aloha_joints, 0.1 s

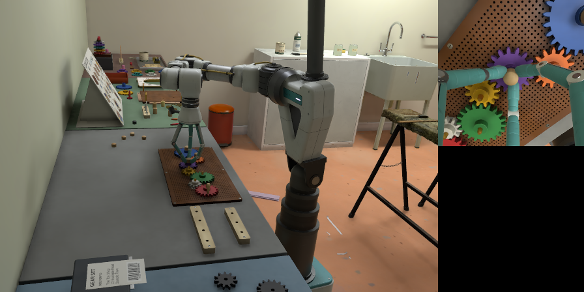R joints 95 54 -83 125 -89 95 64, 399 -156 38, 0 0 -100, -99 -12 0, 11, tips 0 -12 197, 10 6 198, -9 9 198. Torso joints 242. Base. Camera 795 1099 625, -35 -86 -37, -93 35 6
[1.656, 0.951, -1.445, 2.182, -1.553, 1.661, 1.111, 0.07, 0.000, -0.012, 0.197, 0.010, 0.006, 0.198, -0.009, 0.009, 0.198, 0.242, 0.000, 0.000, 0.000]

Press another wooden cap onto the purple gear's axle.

[1.647, 0.952, -1.452, 2.183, -1.566, 1.653, 1.110, 0.16, 0.000, 0.012, 0.188, -0.021, -0.012, 0.182, 0.020, -0.012, 0.182, 0.241, 0.000, 0.000, 0.000]
